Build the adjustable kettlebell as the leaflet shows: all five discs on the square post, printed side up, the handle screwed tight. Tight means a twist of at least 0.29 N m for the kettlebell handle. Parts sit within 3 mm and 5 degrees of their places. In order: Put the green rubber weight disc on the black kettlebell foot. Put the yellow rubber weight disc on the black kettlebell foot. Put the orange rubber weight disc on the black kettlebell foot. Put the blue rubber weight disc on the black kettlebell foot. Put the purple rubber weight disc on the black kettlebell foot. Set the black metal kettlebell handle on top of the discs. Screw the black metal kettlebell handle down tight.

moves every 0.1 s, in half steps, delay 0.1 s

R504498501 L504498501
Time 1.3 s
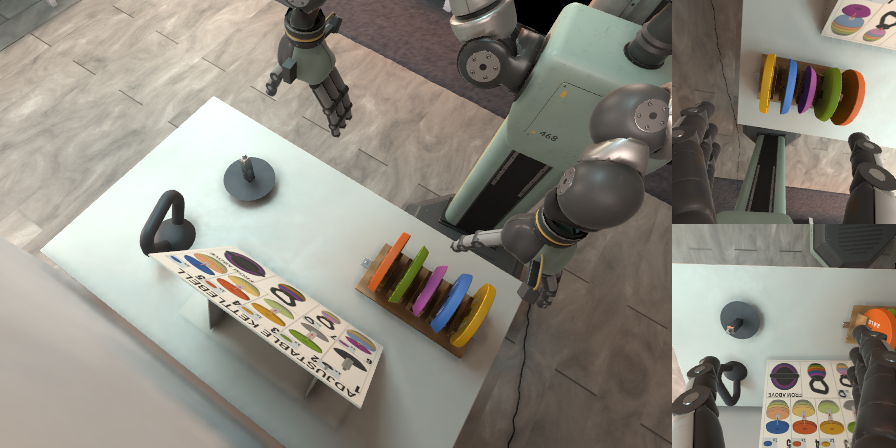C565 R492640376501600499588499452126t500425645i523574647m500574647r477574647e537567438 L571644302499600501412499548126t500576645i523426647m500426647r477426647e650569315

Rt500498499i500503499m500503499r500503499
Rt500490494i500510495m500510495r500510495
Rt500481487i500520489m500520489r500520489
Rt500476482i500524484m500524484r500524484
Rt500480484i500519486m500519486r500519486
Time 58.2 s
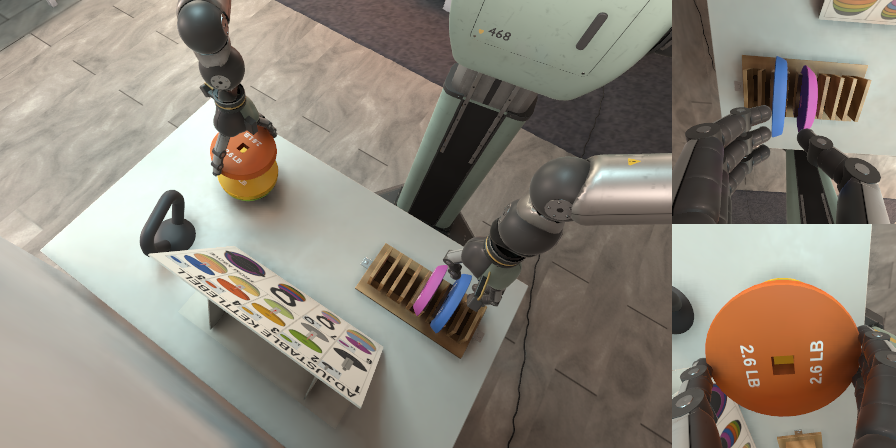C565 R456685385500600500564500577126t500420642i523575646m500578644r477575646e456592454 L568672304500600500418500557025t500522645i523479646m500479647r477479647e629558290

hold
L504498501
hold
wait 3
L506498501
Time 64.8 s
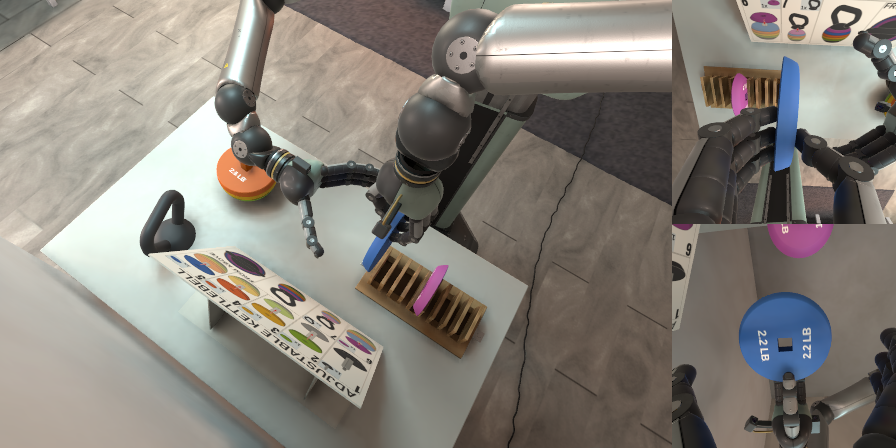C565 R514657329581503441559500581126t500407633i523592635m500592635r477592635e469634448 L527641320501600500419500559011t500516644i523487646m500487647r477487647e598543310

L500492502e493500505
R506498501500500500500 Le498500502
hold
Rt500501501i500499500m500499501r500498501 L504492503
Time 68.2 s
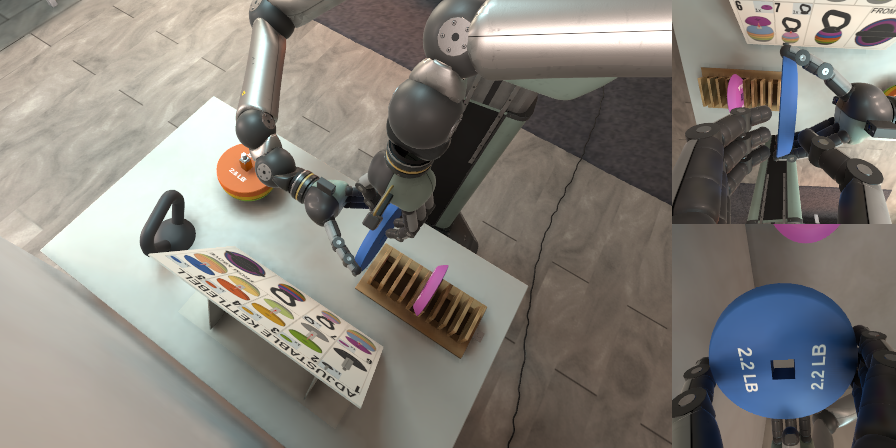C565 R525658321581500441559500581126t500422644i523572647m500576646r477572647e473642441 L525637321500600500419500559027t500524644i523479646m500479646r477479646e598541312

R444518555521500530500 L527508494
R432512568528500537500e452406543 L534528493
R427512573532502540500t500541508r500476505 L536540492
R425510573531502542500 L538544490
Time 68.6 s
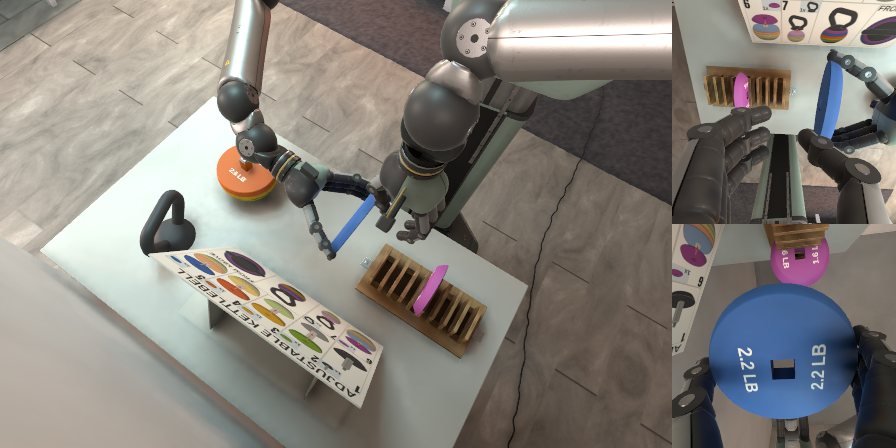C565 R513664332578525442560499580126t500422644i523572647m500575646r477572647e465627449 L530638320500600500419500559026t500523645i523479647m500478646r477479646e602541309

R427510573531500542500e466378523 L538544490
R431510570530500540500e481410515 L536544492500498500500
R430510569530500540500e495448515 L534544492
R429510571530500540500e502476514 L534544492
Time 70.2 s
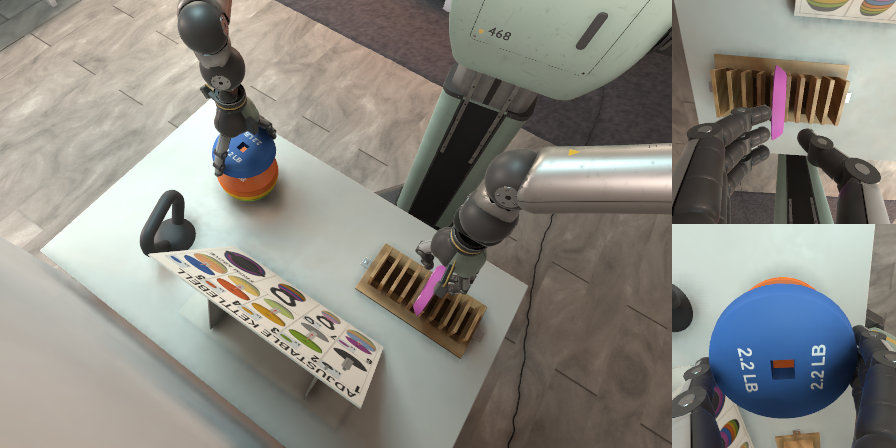C565 R456686385500600500563500578126t500422644i523571647m500575646r477572647e457594454 L557677311500600500417500556026t500523645i523479647m500478646r477479646e616561293

L506502501
hold
hold
R504494501 L504504501
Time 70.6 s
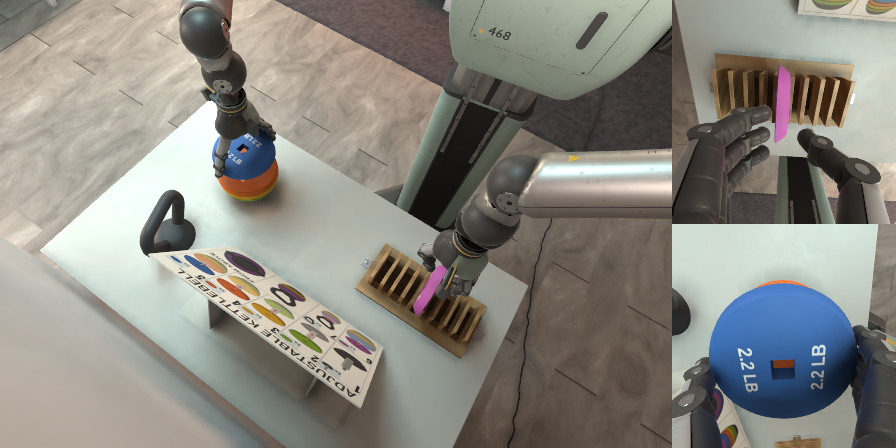C565 R456688385499600500563501578126t500422644i523571647m500575646r477572647e457593454 L558678310500600500417500556026t500523645i523479647m500478646r477479646e616562292

R504498501 L506512501
R504506501500502500500 L506524503500498500500
R504514501 L508534501
R504518503498500500500 L508536501
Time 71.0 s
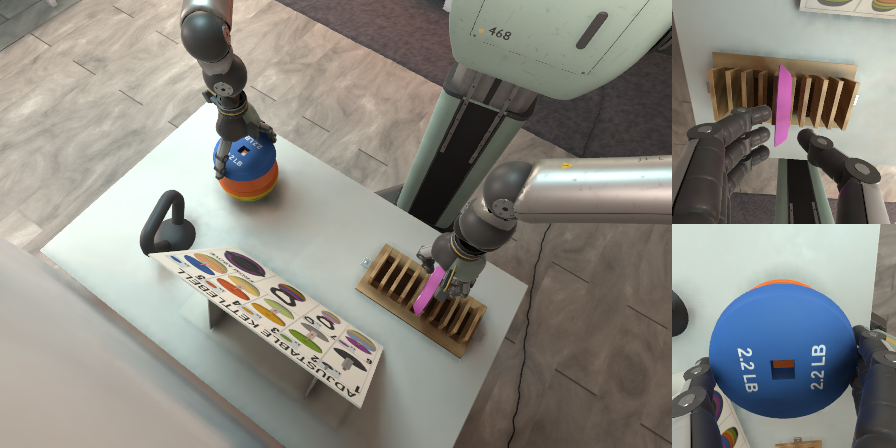C565 R456690385500600500564500577126t500422644i523571647m500575646r477572647e456592453 L558683311500600500417500556026t500523645i523479647m500478646r477479646e615564292

R502520502 L508534503
R504524503t500539508r500475505 L506528503
R504526501 L504522501
R506528499 L502520498
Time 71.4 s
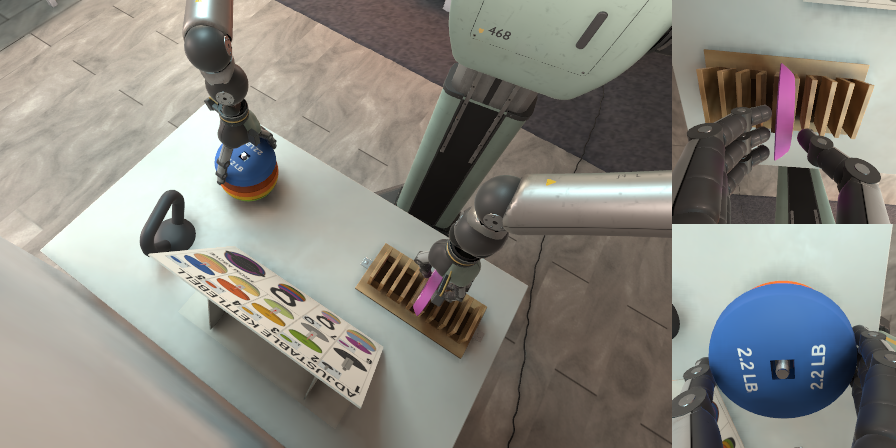C565 R456697385500600499564501577126t500422644i523571647m500575646r477572647e455589451 L559690311500600500417500556026t500523645i523479647m500478646r477479646e614570291

R505524497 L504518501
R504514499 L506514501
R506502499 L504508501
hold
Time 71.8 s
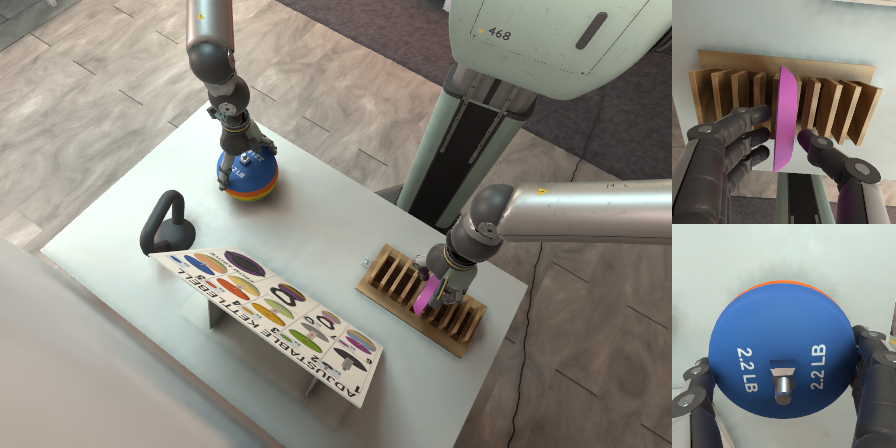C565 R456702385500600499564501577126t500422643i523571647m500575646r477572647e453584444 L559694310500600500417500556026t500523645i523479647m500478646r477479646e613573291

hold
L502498500500498500500
R506498499
hold
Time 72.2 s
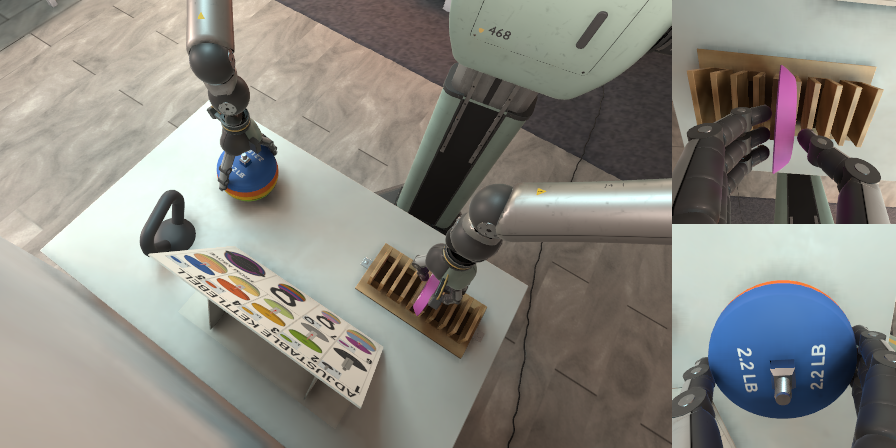C565 R456702385500600499564501577126t500422643i523571647m500575646r477572647e453584443 L559694311500600500416500555026t500523645i523479647m500478646r477479646e613573291

Rt500529508i500480505m500483505r500482504 Lt500498500i500502500m500501500r500501500
Rt500509504i500494502m500495502r500494502 Lt500494500i500506500m500504500r500504500
R506496499t500499500i500501500m500501500r500501500 Lm500504500
R506494499 Lt500494499i500506499m500504500r500504500
Ri500501500m500501499r500501500 Lt500494499i500506499m500504500r500504500
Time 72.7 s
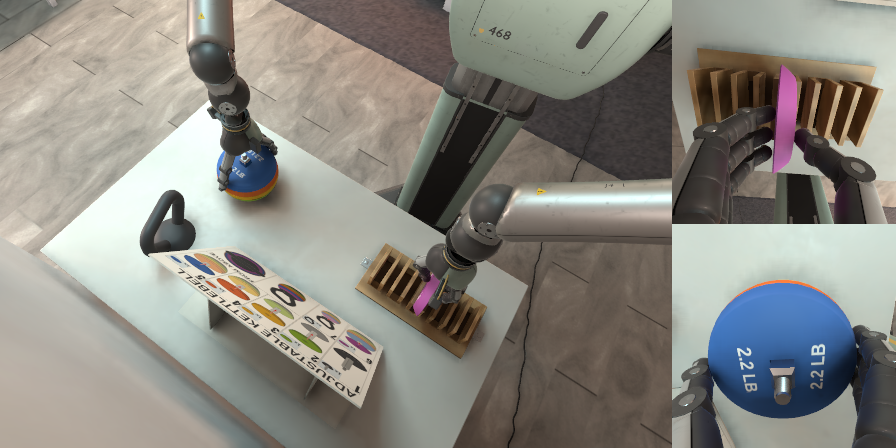C565 R456702385500600499563501577126t500420643i523573647m500577645r477573646e453584443 L559694311500600500416500555019t500518645i523484647m500482646r477482646e613573291

R506494501t500500499 Lt500499500i500503500m500504500r500504500
R504494503t500498498i500502499m500502498r500502499 Li500500499m500504500r500501500
R504494503t500494496i500507496m500507495r500507496 Li500500499m500505500r500499500
R503492505t500493495i500512493m500509494r500510494 Lt500492497i500504499m500502499r500503499
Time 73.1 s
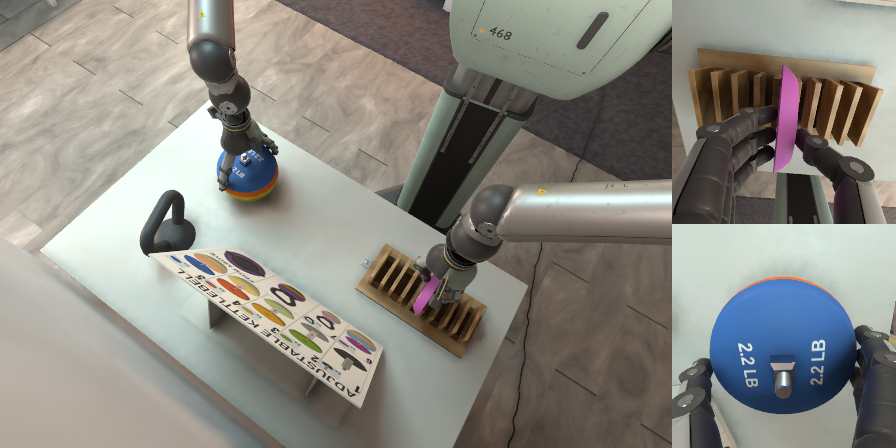C565 R456701385500600499563501577126t500419642i523575646m500578644r477575646e453584444 L559694311500600500416500555015t500518646i523485647m500485647r477484647e613573291

R504482503t500495497i500509495m500507496 Lt500479490i500511496m500508496r500510496
R504470501i500504497m500503498r500505497 Lt500468482i500517493m500515493r500517493
R511452494497500495500t500499500m500500501 Lt500467480i500519492m500518492r500518493
R523440486492500488500m500499501
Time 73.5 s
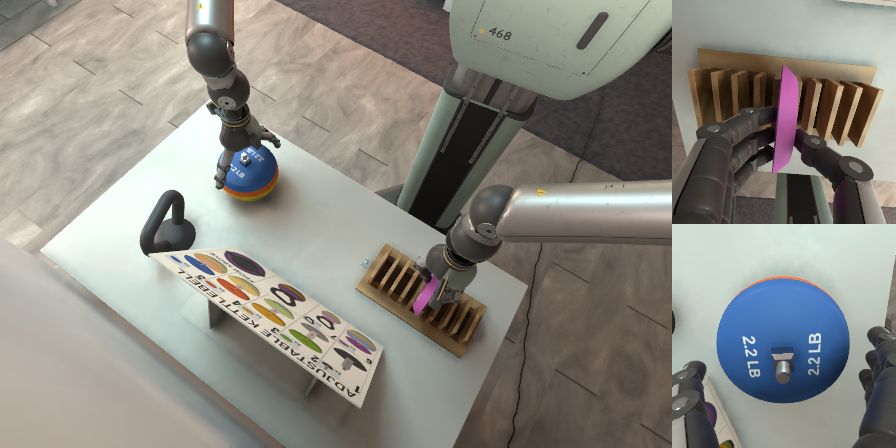C565 R457697384500600499563501577126t500413638i523584640m500586639r477584641e454587448 L559694310500600500416500555012t500515644i523486646m500486646r477485646e613573291

R537442474485500479500e518548536
R547452461480500472500e513530520
R555460452477498468500e508508515 L502494500
R555464448473498465500e505504509 L502488500
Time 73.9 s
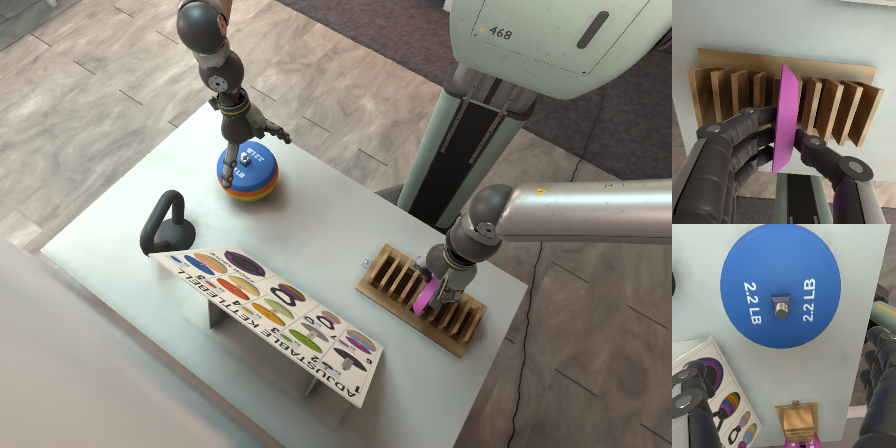C565 R466684375520597484563500578126t500413639i523584640m500585640r477584640e459598457 L559694311501600500416501555011t500515644i523487646m500486646r477485646e612573291

R557468451473498465500 L502474500
R559468451473500465500 L502456502
R559468449473500465500 L502440502
R557468449471498465500 L502424502
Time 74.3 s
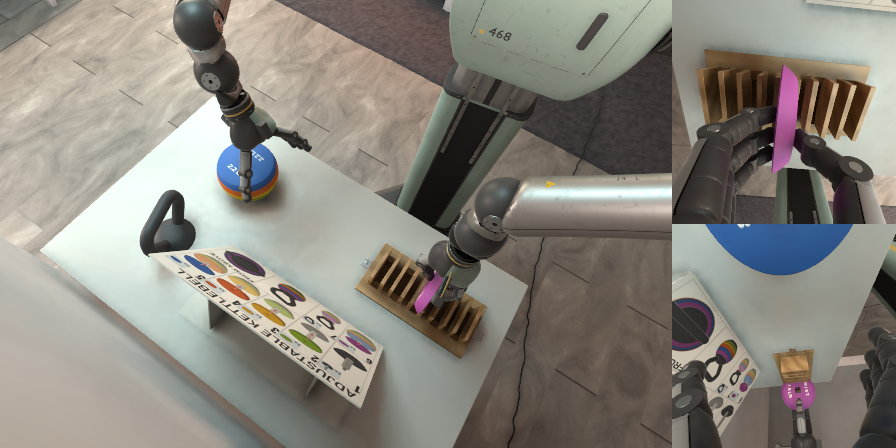C565 R477678365541586468562499578126t500413639i523584640m500585640r477584640e460601459 L559688311500600500416500555011t500515644i523486646m500486646r477485646e614570291

R557468449472498463500 L502408500e518436511
R559468449472500463500 L502400500e522432514
R557468449473500465500 L502398500e526436515
R557470449473500465500 L500398502t500469482i500520491r500518492e525438518
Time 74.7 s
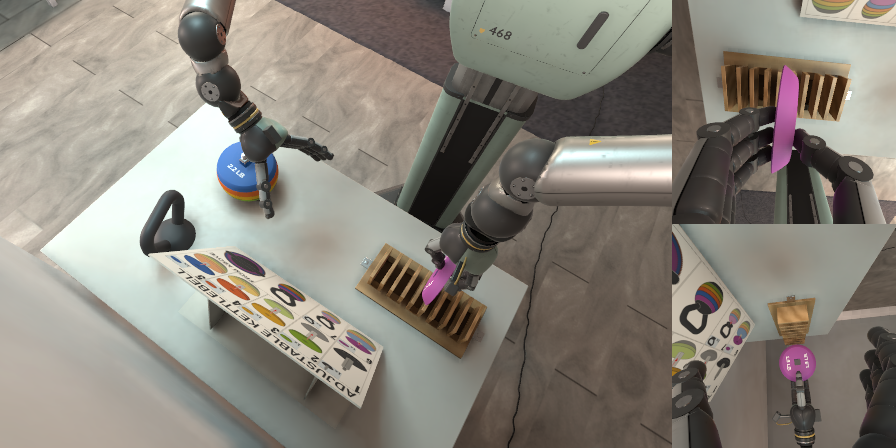C565 R490671353561564453561499579126t500413639i523584640m500585640r477584640e460603459 L559669311500600500416500555011t500515644i523486646m500486646r477485646e619558293

R557470449471500465500 L491398503e516442523
R559470449471500465500 L481404507500502500500e502448527
R560470447473500465500 L457420515e477460529
R560472447473500467500 L438444520500502500500e448476532
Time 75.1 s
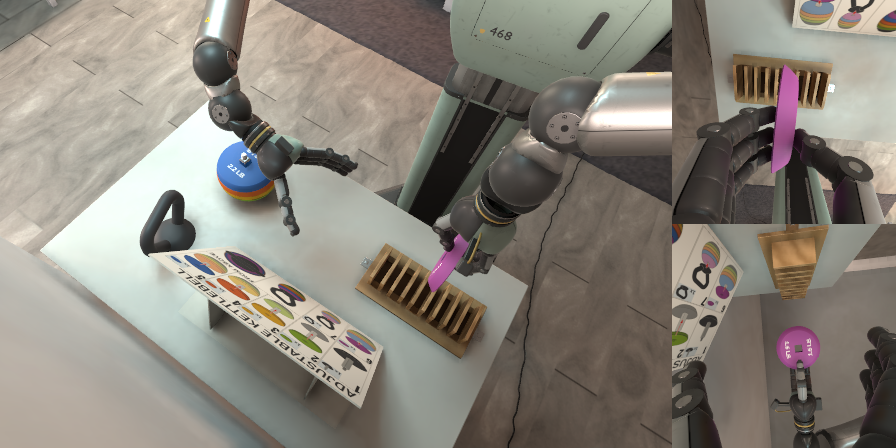C565 R502664341575535444560499580126t500413639i523584640m500585640r477584640e461612456 L556649312500600500417500556011t500515644i523486646m500486646r477485646e623545297

R557472449473498467500 L421466525500504500500e427490534
R553474452477498470500 L412484528e417502537
R542480465482500477500 L412496530500504500500e417512537
R530486479489500484500 L420498527e423514538
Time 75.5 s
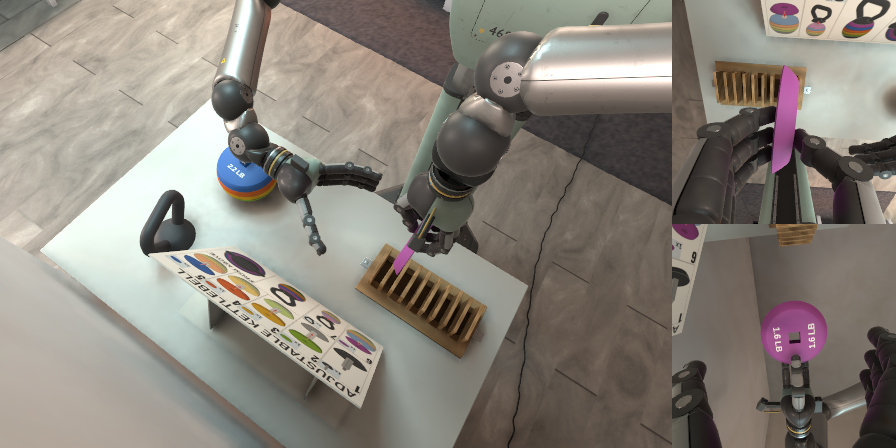C565 R514658330581506441559500581126t500413639i523584640m500585640r477584640e467631449 L537644317501600500418501558011t500515644i523486646m500486646r477485646e609542304

R515492492493500493500 L441498523500502502500e444510531
R508496499 L463498514e464508522
L487496508e482506511
L500494502e493502505
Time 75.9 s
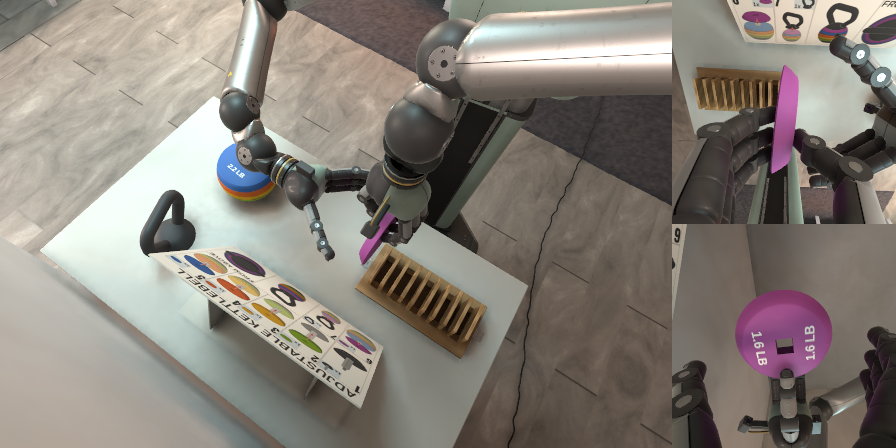C565 R516656328581499441559500581126t500413639i523584640m500585640r477584640e470636446 L525644321501600500419500559011t500515644i523486646m500486646r477485646e596545311

Le498500502
hold
hold
Lt500470483r500519492
hold
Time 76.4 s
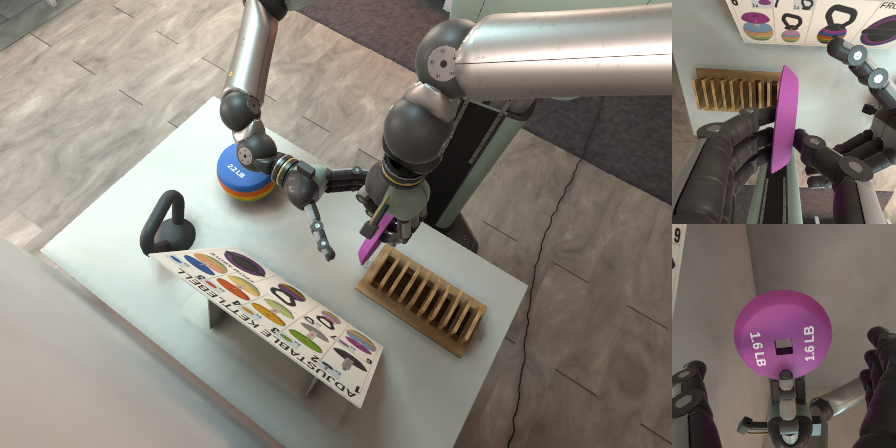C565 R516656328581500441559500581126t500413639i523584640m500585640r477584640e470636447 L525644321500600500419500559011t500515644i523486646m500486646r477485646e596545311

R504500503
hold
hold
hold
R508498499t500507504i500498502m500496503r500498502
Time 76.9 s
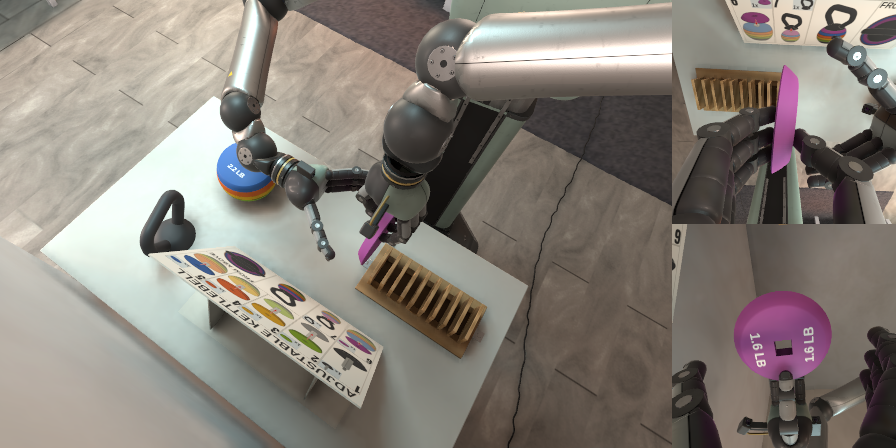C565 R516657328581500441559500581126t500413639i523584640m500585640r477584640e470636447 L525644321500600500419500559011t500515644i523486646m500486646r477485646e596545311

R515498494502502502500t500508505i500497503m500495504r500496503
R525496486t500508504i500496502m500494503r500495503
R532496479502502502500t500506503i500494503m500493504r500494503
R536498478502502502500t500504502i500494503m500493503r500494503
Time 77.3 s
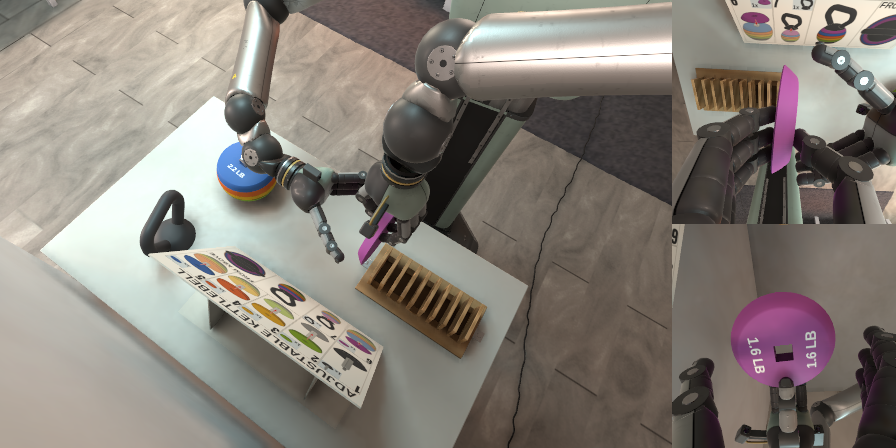C565 R520656325580501440560500580126t500421643i523581643m500580644r477580643e471637446 L525644321500600500419500559011t500515644i523486646m500486646r477485646e596545311

R534498479502502502500i500497502
R527498484502502502500i500497502m500495501r500496502 Li500521490
R518498491t500502501i500497502r500497502
R511498498t500503501i500496502m500494501r500497501
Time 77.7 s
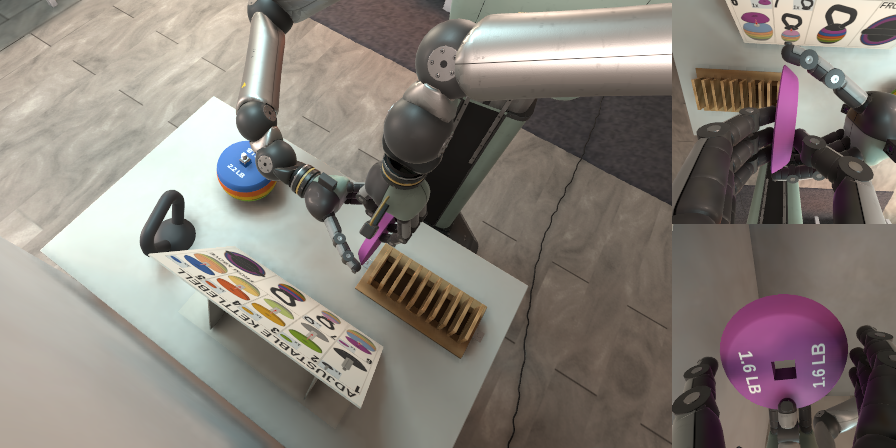C565 R526656321579503439561500579126t500423644i523576645m500573646r477575646e473641442 L525644321500600500419500559011t500515644i523486646m500486646r477485646e596545311

R506498501t500503500i500495501m500494500r500494500
Rt500503500i500495500m500499500r500495500
Rt500498499i500495500r500496500
Ri500495500r500495500
Ri500495500
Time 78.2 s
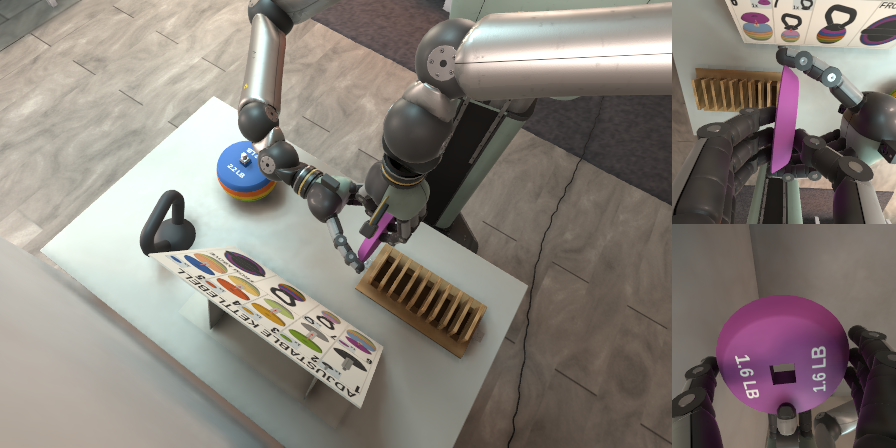C565 R526656320579503439561500579126t500425644i523568647m500571646r477568647e473642442 L525644321500600500419500559011t500515644i523487646m500486646r477485646e596545311

Rt500499500i500495500r500501500
Ri500496500
Rt500508503i500497501m500496502r500496501 Lt500471484r500519491
Rt500524506i500490502m500487503r500486502
Rt500539507i500481503m500480504r500479503
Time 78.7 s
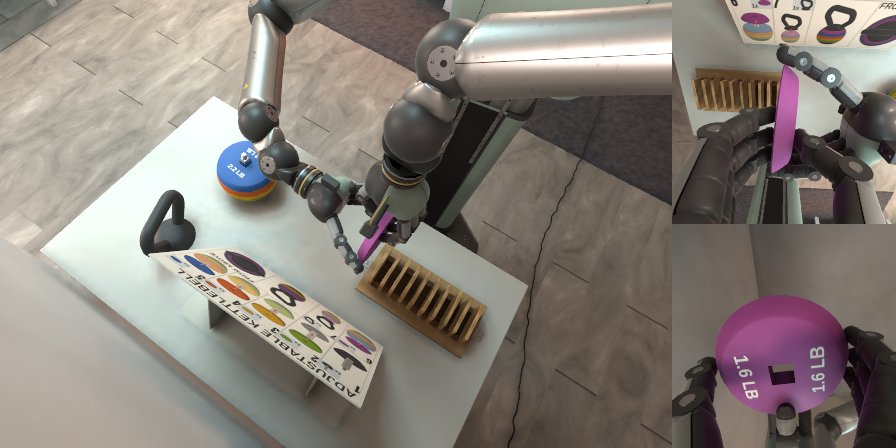C565 R526656320579503439561500579126t500426645i523564647m500570647r477566647e473642442 L525644321500600500419500559011t500515644i523487646m500486646r477485646e596545311

Rt500543505i500477503m500477504r500477503
Rm500477504
R504496501
Rr500477503
hold
R502498500
hold
R504498501500500502500 L504498503t500484493i500511495m500509496r500510496
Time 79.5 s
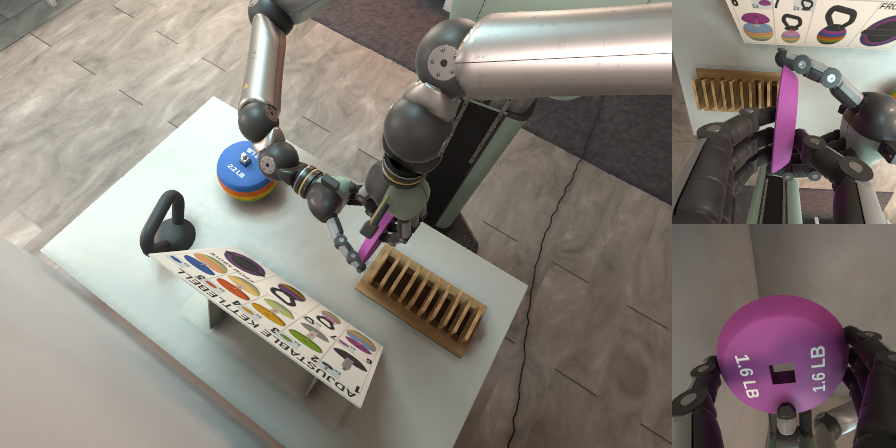C565 R526656320579503439561500579122t500428646i523563647m500568647r477565647e473642442 L525644321500600500419500559011t500515644i523487646m500486646r477486646e596545311

Lt500499500i500501500m500501500r500501500
L504494503t500501500i500499500m500499500r500499500
hold
L504494503t500500499i500500499m500499499r500500499
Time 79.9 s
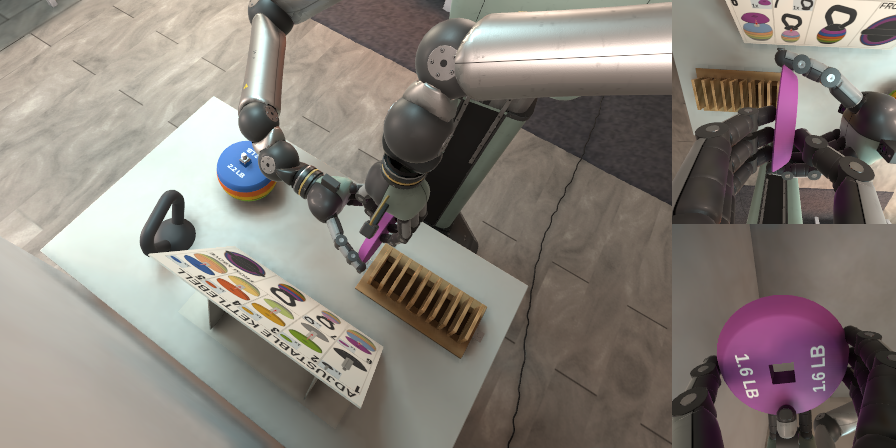C565 R526657320579503439561500579122t500428646i523563647m500568647r477565647e473642442 L525644321500600500419500559015t500518645i523485647m500484647r477484647e596545311

L504494501t500500499i500500499r500499499
R504498501 L504490501t500504500i500495500m500495500r500495500
R504502501 L504484503t500510500i500489500m500492500r500491500
R497510506502500502500 L506474501t500513500i500487500m500489500r500489500
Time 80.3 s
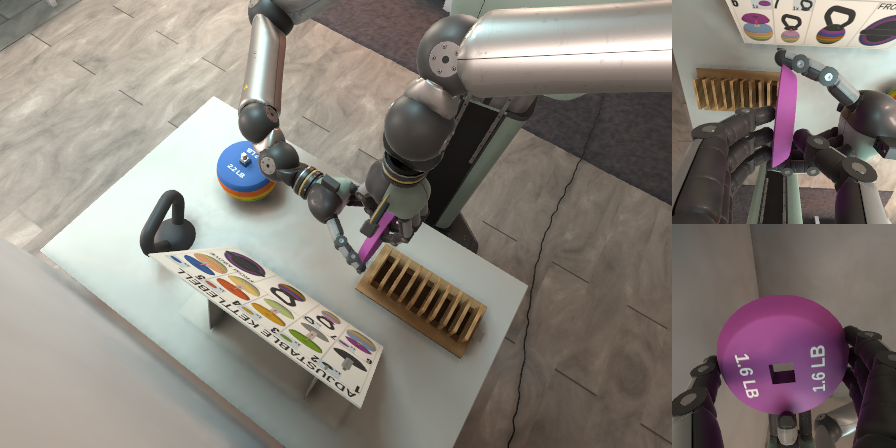C565 R526657320579503439561500579122t500428646i523563647m500568647r477565647e473642442 L525643321500600500419500559020t500519644i523482646m500481646r477481646e596544311

R489518514505500507500 L508462499t500513500i500488500m500488500r500489500
R475522530510500514500 L514460498t500513500i500489500m500488500r500489500
R453520549518502523500 L525468496t500511500i500490500m500489500r500490500
R437514562525504533500 L534480493
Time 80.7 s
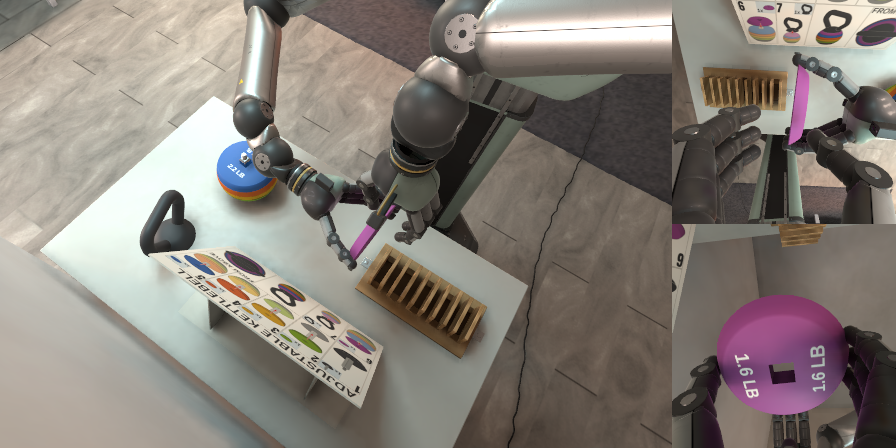C565 R522662325578513439561500579122t500428646i523563647m500568647r477565647e471639444 L527636321500600500419500559048t500534645i523467646m500468646r477468646e599540312

R428512569530502538500e456396543 L538492490
R425512573532502538500 L540498489
R425512573532502538500e465382527 L540500489
R427512571532502538500e478404521 L540500489
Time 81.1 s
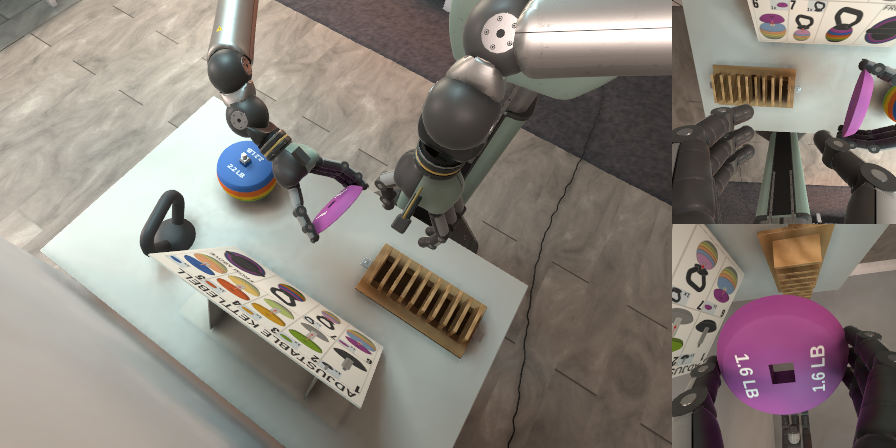C565 R505667340569547444563499577122t500428646i523563647m500568647r477565647e462616454 L534634318500600500419500559059t500539645i523462646m500462646r477463646e606538309

R427512571532502538500e491442515 L540500489
R427512573532502540500e501472516 L542500489
R427510573530502538500t500540505m500477504r500476503e502480512 L542500491
R425512573532502538500e498484502 L540500489
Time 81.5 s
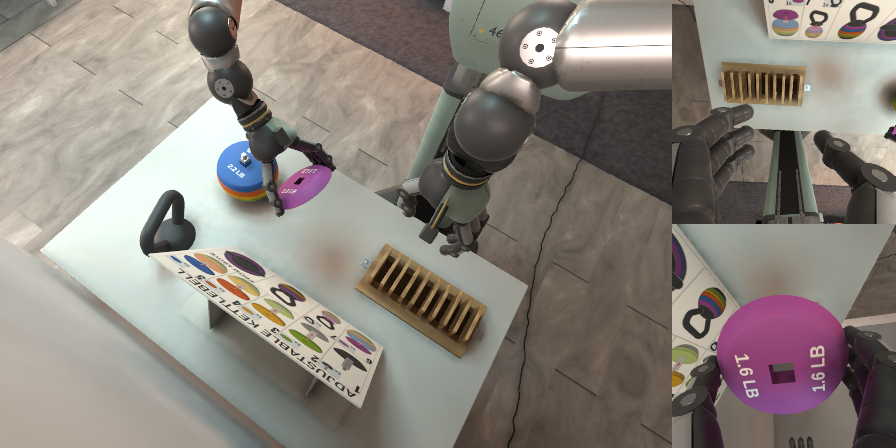C565 R488672355550576458565499576122t500428646i523563647m500568647r477565647e460603458 L543635315500600500419500559059t500539645i523462646m500462646r477463646e613538305

R425514571532502540500e494480497 L540500489
R423514572534502540500e491472492 L540500489
R427514573534504538500e489468490 L540500489
R430516567530504538500 L540500491
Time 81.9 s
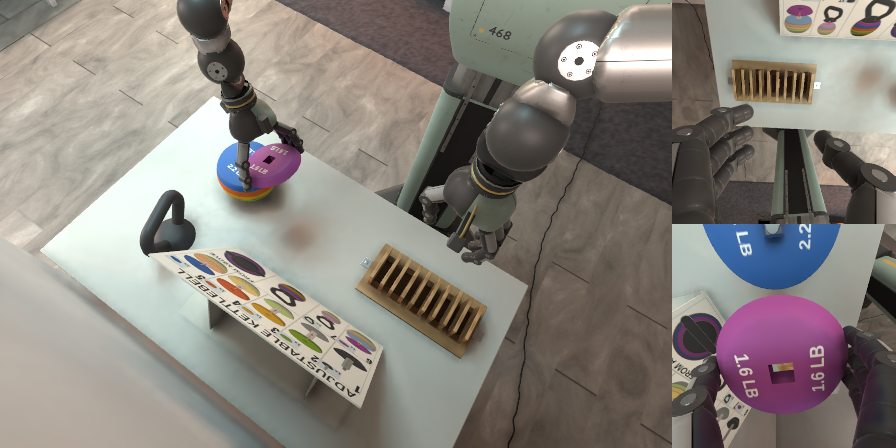C565 R471677371526594478567499574122t500428646i523563647m500568647r477564647e460600459 L551635313500600500419500559059t500540645i523462646m500462646r477463646e621537303

R434522564529502535500 L540500491
R447526552524502528500 L534498492
R463532538517502521500 L523500494
R480530523510502514500 L514500498
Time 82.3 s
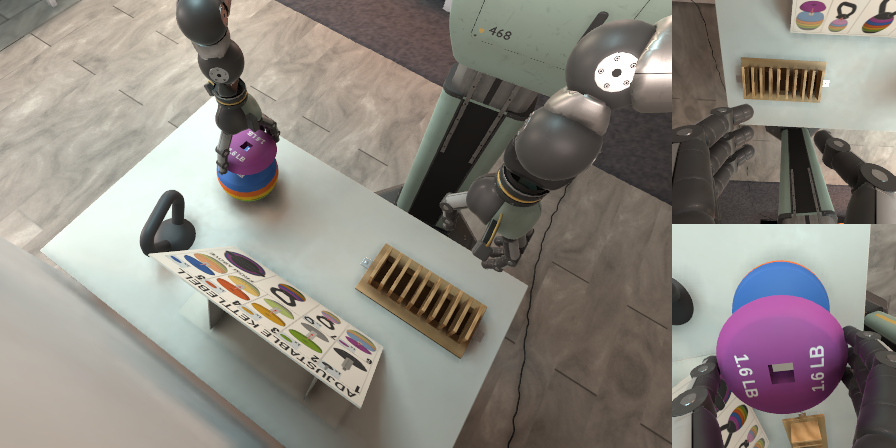C565 R458683383503600496568501573122t500428646i523563647m500568647r477564647e458595456 L558635310500600500419500559059t500540645i523462646m500462646r477463646e628537301

R492520513
R499510504
hold
hold
